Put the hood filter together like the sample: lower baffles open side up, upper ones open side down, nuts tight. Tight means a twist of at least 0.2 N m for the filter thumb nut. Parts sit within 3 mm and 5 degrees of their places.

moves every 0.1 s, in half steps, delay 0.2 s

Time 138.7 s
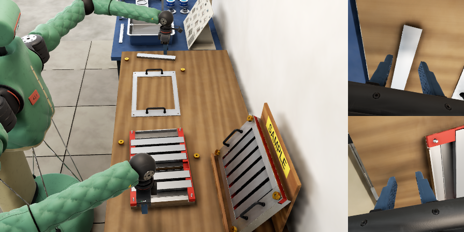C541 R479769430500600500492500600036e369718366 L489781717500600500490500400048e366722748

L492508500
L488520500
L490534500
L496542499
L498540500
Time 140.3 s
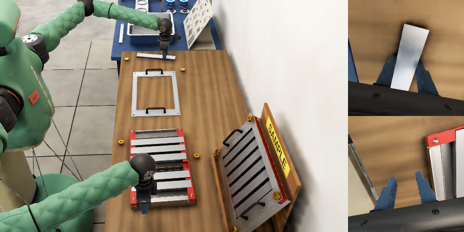C541 R479769430500600500492500600036e369718366 L488792717500600500490500400035e365724748

L496446456500516500500
L494442429500526500500
L494450409500532500500e535486489
L494462399500536500500e544488486
L492472396500538502500e546488485
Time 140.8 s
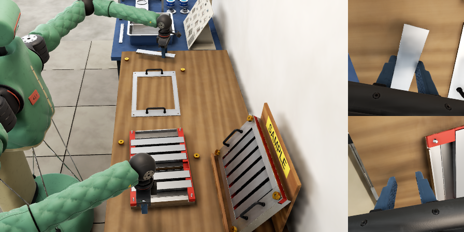C541 R479769430500600500492500600036e369718366 L487781703500600500473500404035e368722747

L491478392500540502500
L491482392500540500500
L491484390498540500500
L491486390498540500500
L492490394500538500500e565494472
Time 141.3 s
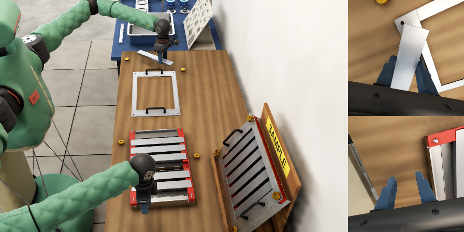C541 R479769430500600500492500600036e369719366 L485776675500600500440500420035e379720743

L491492392500538500500e570490467
L491492392500540502500e573488463
L491494392500540502500
L492494394498538500500
L492496394498540500500
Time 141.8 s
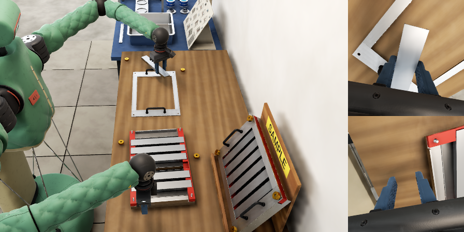C541 R479769430500600500492500600036e369719366 L484774646500600500416500446035e394717736

L490496394500540500500e577496450
L491496390500540500500e580494445
L492496394500538500500e579496440
L490498394498540500500e578496434
L490498394498540500500
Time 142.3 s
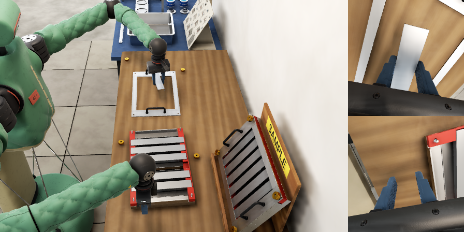C541 R479769430500600500492500600036e369718366 L482774620500600500403500476035e409716726

L490496394500540500500
L492496396500538500500
L491498392500540500500e576500417
L492498396498540500500e567498420
L490496394498540500500
